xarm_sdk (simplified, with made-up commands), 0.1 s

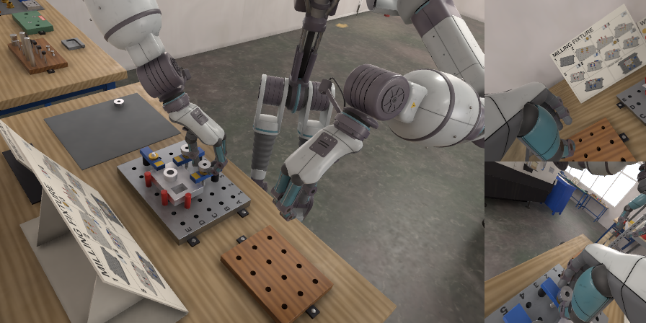R 435 -284 101, 1 2 -100, 44 90 2, 23, tips 15 35 153, 34 76 154, 9 82 155. L 665 -86 227, 0 0 -100, -71 71 0, 28, tips 22 -34 153, 34 -82 155, 9 -82 154. Camera 1188 -231 755, -76 4 -64, -4 99 12
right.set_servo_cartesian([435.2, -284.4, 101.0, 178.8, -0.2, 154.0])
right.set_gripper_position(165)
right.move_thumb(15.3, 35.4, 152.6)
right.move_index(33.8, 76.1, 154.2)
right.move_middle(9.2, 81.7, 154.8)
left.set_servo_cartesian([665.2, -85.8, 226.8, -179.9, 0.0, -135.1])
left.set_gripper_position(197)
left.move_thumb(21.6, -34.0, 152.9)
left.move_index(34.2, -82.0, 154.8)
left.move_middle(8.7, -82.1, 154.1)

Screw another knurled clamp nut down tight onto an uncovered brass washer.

right.set_servo_cartesian([436.6, -284.0, 101.0, 178.7, 0.3, 142.0])
right.set_gripper_position(55)
right.move_thumb(27.1, 66.4, 141.7)
right.move_index(31.1, 62.8, 149.6)
right.move_middle(7.6, 65.3, 148.2)
left.set_servo_cartesian([665.9, -85.3, 226.5, -179.9, 0.0, -135.1])
left.move_thumb(21.7, -34.1, 152.9)
left.move_index(34.2, -81.9, 154.9)
left.move_middle(8.7, -82.0, 154.2)
